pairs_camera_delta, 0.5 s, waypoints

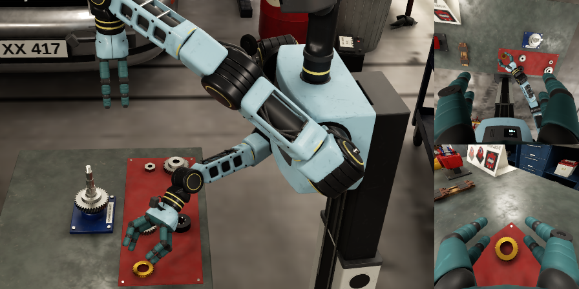R -195 272 1649, -53 80 -28, -80 -37 46, 60, tips 19 -38 131, 19 38 131, -19 38 131, -19 -38 131. L -219 -127 1382, -3 81 59, -16 -59 79, 112, tips 19 66 131, 19 -66 131, -19 -66 131, -19 66 131. Base. Camera 1278, 3 -81 -59

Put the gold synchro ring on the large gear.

R: position x=-2 y=+41 z=+31 grip=-1 thumb thumb_x=+0 thumb_y=+0 thumb_z=+0 index index_x=+0 index_y=+0 index_z=+0 middle middle_x=+0 middle_y=+0 middle_z=+0 ring ring_x=+0 ring_y=+0 ring_z=+0 | L: position x=+0 y=+0 z=+0 rotation rx=+0.0 ry=+0.0 rz=+0.1 | base forward=+0 left=+0 turn_left=+0.0
